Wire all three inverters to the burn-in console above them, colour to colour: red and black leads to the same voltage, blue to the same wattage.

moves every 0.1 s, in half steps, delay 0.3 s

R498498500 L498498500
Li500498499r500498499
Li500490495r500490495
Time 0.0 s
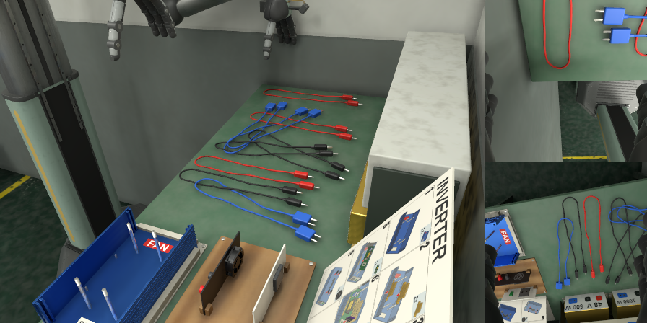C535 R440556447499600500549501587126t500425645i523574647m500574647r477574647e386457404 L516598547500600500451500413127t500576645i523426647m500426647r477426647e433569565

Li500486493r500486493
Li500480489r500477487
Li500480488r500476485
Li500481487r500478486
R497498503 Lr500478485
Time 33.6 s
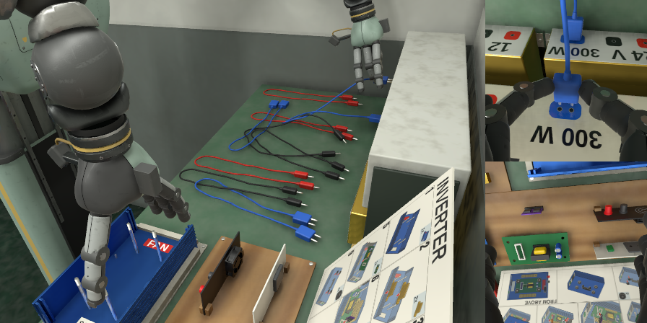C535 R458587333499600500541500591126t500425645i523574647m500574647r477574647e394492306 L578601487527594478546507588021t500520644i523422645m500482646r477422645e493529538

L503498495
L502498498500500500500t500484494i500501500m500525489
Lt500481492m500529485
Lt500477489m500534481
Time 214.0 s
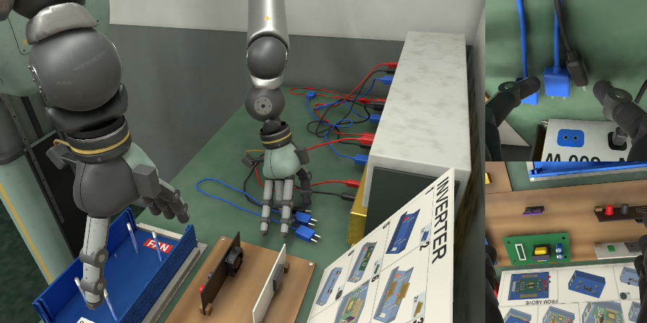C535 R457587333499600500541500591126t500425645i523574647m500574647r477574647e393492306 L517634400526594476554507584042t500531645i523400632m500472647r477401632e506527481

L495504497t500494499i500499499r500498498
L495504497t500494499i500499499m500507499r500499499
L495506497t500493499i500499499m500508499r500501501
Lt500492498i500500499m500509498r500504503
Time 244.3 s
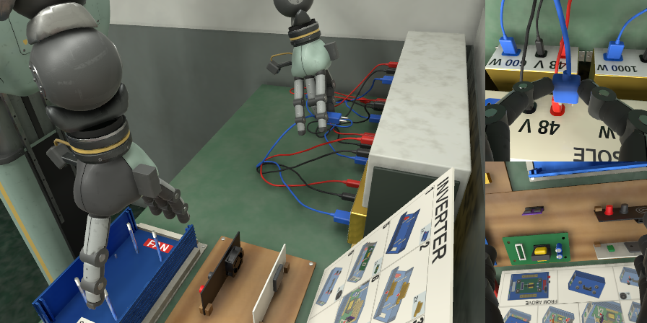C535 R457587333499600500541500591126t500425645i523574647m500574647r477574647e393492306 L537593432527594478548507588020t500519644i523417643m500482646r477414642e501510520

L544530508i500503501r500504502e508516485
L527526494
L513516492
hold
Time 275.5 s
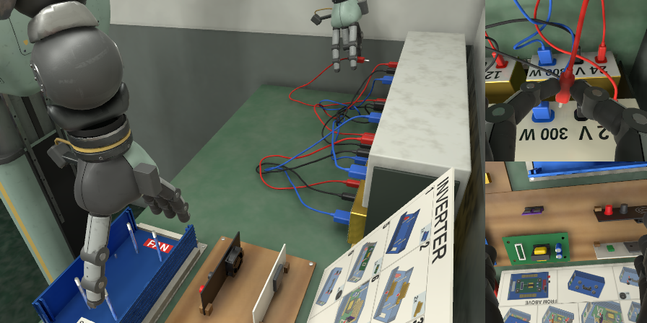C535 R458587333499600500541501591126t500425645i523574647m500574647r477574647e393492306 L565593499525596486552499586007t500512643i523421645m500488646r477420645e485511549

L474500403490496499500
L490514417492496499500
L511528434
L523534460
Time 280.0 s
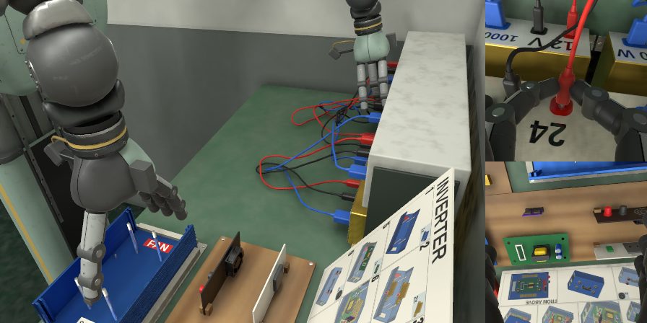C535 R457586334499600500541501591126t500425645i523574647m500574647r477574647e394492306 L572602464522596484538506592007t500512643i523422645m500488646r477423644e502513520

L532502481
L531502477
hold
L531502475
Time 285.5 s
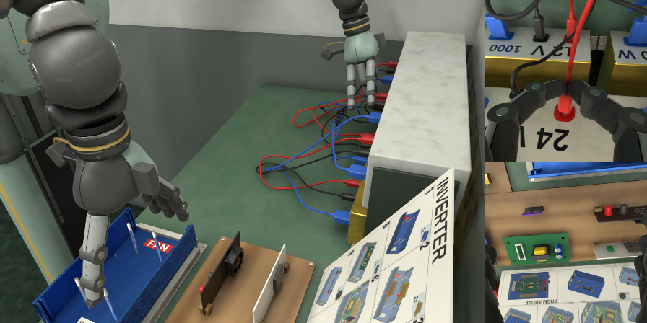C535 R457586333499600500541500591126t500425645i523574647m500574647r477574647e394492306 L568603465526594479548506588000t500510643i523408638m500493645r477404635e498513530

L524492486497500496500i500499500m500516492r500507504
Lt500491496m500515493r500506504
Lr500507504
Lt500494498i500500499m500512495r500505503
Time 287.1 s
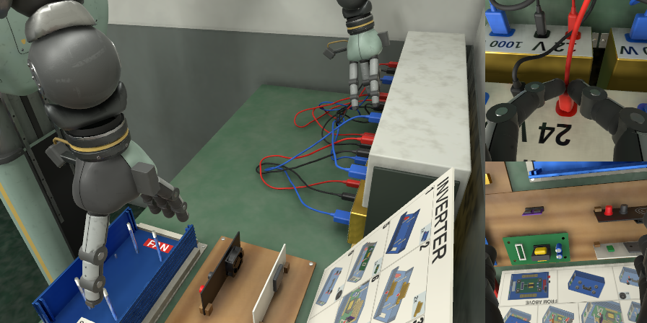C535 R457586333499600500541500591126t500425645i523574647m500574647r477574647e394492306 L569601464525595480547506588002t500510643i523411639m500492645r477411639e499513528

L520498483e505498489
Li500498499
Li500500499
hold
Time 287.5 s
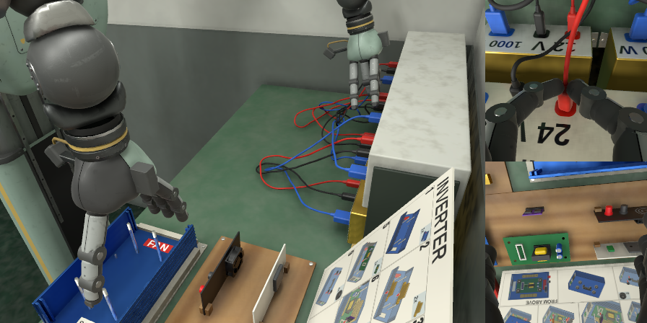C535 R457586333499600500541500591126t500425645i523574647m500574647r477574647e394492306 L569601464526594479547506588002t500510643i523407637m500491645r477407637e499512527

hold
L511500490
L501502496
L496502501
L490500503
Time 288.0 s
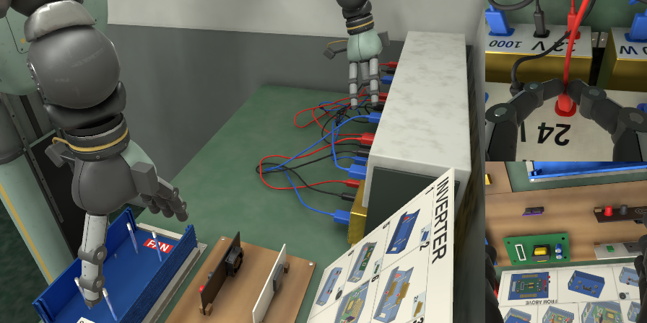C535 R457586333499600500541500591126t500425645i523574647m500574647r477574647e394492306 L569601464526594479547506588002t500510643i523408636m500491645r477407637e498512528

L490498503t500496499i500501501m500508497r500502501
Lt500495498m500510496r500503502
Lt500497499m500506498
Li500502502
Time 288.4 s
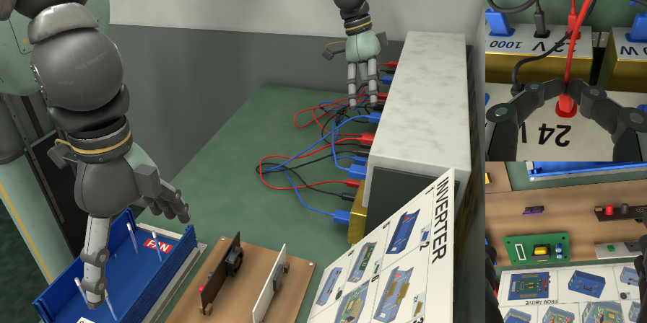C535 R458587333499600500541500591126t500425645i523574647m500574647r477574647e394492306 L569602465527594478548506588002t500511644i523407636m500492645r477407637e497512531

hold
Lt500504500i500498499m500497500r500497498
Lt500518501i500492495m500481501r500492494
Lt500527501i500489492m500471501r500489491
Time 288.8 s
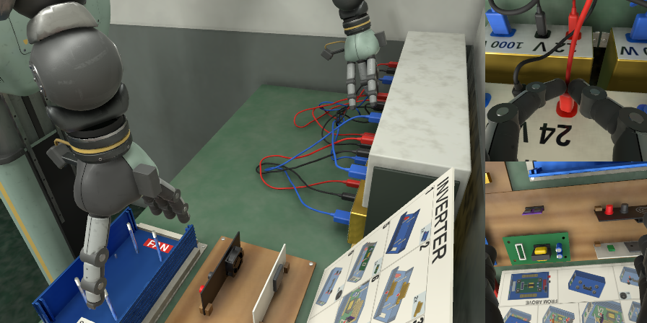C535 R457587333499600500541500591126t500425645i523574647m500574647r477574647e393492306 L568601465527594478548507588001t500511644i523409638m500493646r477410638e497512531

Lt500525500i500491493m500474501r500490492
Lr500494495
hold
Lm500497500
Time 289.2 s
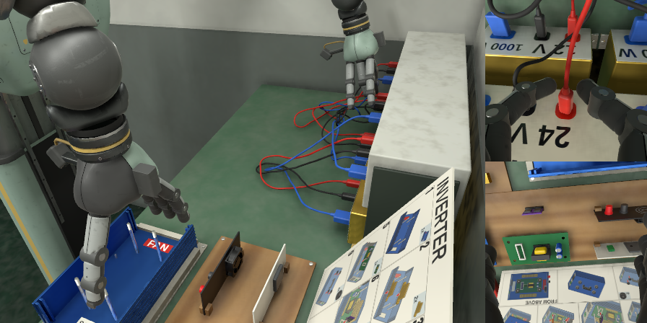C535 R457587333499600500541500591126t500425645i523574647m500574647r477574647e393492306 L568602465527594478548507588037t500528646i523400632m500473647r477402632e497513532

hold
hold
L496494501
L488476504
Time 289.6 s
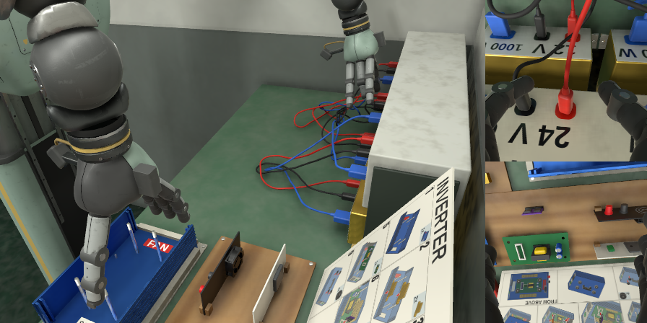C535 R457587333499600500541500591126t500425645i523574647m500574647r477574647e393492306 L568602465527594478548506588060t500540645i523398630m500462647r477397629e497512532

L477454509
L467432513
L460418518
L456408518e474464530
L456406518e475466526
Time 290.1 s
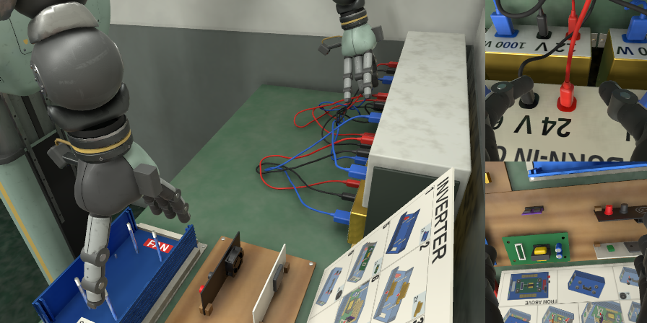C535 R458587333499600500541500591126t500425645i523574647m500574647r477574647e393492306 L565595466527594478548506588060t500540645i523398629m500462647r477397629e494510536

L460412516
L464422513
L471438510e485472508
L477454509e488474504
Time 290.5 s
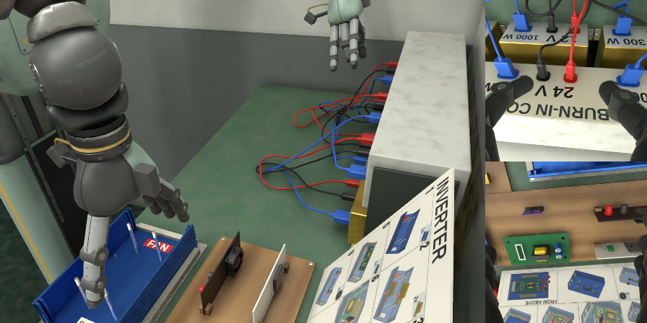C535 R457587333499600500541500591126t500425645i523574647m500574647r477574647e393492306 L556576470528593478548506588060t500540645i523398629m500462647r477397629e488504543

L487474506e494484501
Le501492496
hold
hold
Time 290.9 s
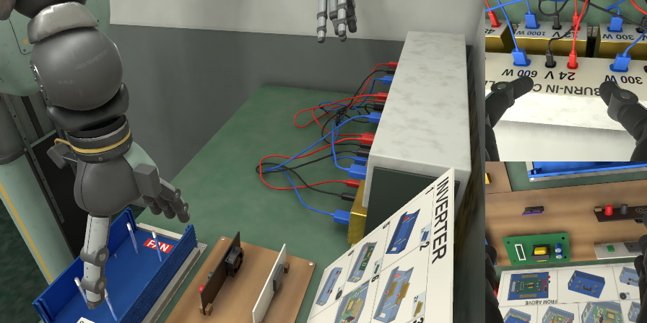C535 R457587333499600500541500591126t500425645i523574647m500574647r477574647e393492306 L551564473528594478548506588060t500540645i523398629m500462647r477397629e485499546

hold
hold
L498498498
L497498496
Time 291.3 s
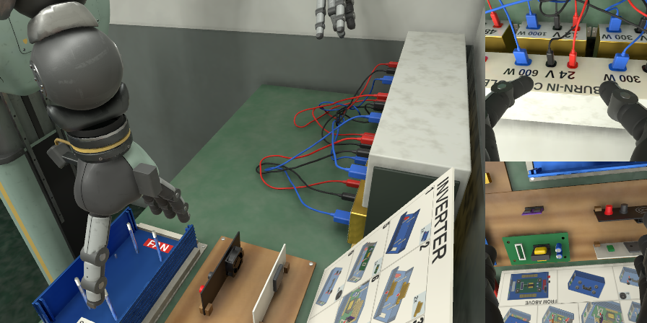C535 R458587333499600500541500591126t500425645i523574647m500574647r477574647e394492306 L551564473527594478548507588060t500540645i523398629m500462647r477397629e485499546

hold
hold
hold
hold
hold
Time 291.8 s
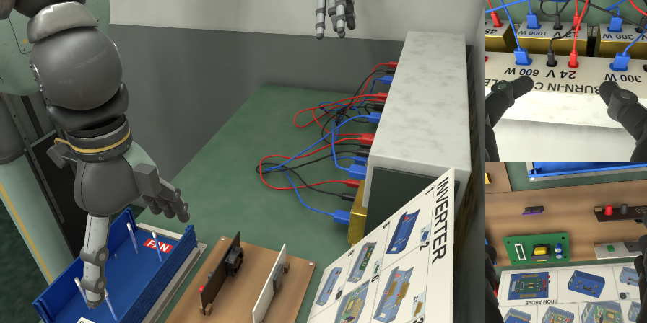C535 R457587333499600500541500591126t500425645i523574647m500574647r477574647e394492306 L551564472527594478548506588060t500540645i523398629m500462647r477397629e485499545

hold
hold
hold
hold
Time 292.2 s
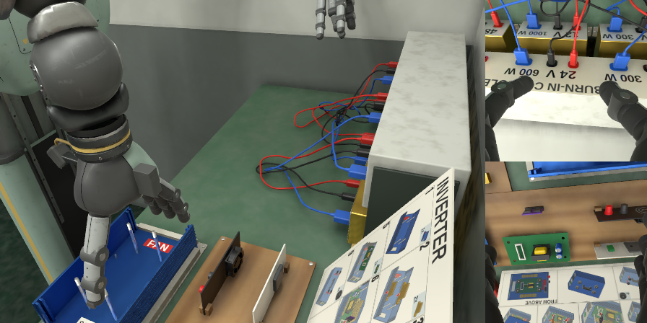C535 R457587333499600500541500591126t500425645i523574647m500574647r477574647e393492306 L551564472527594478548507588060t500540645i523398629m500462647r477397629e485499545

hold
hold
hold
hold
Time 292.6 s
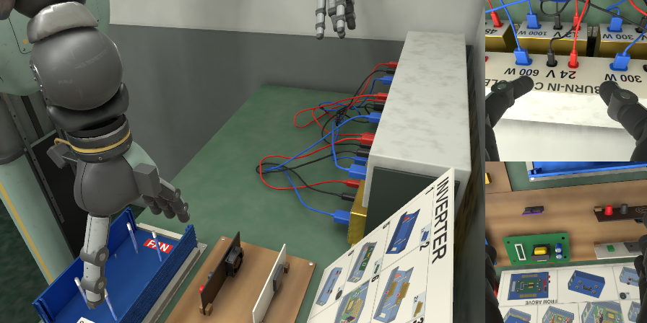C535 R457587333499600500541500591126t500425645i523574647m500574647r477574647e393492306 L551564472527594478548507588060t500540645i523398629m500462647r477397629e485499545

done
